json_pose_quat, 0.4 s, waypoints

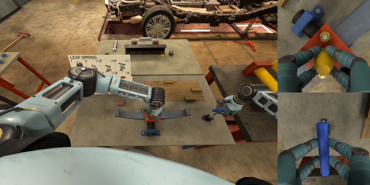R 482 -446 160, 1 0 -100, 98 20 1, 11, tips 19 -14 130, 19 13 131, -19 15 130, -19 -13 130. L 372 -20 154, 2 0 -100, -54 -84 -1, 5, tips 20 10 129, 19 -12 129, -19 -10 129, -19 11 128. Base. Head 12 57. Camera 120 12 774, 53 11 -84, 20 -98 0
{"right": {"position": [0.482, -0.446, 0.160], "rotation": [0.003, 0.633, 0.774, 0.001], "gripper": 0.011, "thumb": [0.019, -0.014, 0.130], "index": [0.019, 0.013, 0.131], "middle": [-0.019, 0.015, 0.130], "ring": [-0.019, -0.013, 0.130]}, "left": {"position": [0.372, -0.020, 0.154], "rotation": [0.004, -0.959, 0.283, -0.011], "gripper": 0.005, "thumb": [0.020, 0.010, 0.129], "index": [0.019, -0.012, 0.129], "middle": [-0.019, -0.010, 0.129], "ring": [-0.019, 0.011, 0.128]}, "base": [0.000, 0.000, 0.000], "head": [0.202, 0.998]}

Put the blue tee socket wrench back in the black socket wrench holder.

{"right": {"position": [0.482, -0.446, 0.148], "rotation": [0.005, 0.631, 0.776, 0.001], "gripper": 0.000, "thumb": [0.019, 0.013, 0.116], "index": [0.018, -0.025, 0.105], "middle": [-0.020, -0.024, 0.102], "ring": [-0.020, 0.023, 0.106]}, "left": {"position": [0.374, -0.022, 0.152], "rotation": [0.002, -0.960, 0.281, -0.010], "gripper": 0.000, "thumb": [0.018, -0.014, 0.115], "index": [0.019, 0.024, 0.104], "middle": [-0.016, 0.025, 0.104], "ring": [-0.019, -0.023, 0.105]}, "head": [0.199, 0.998]}
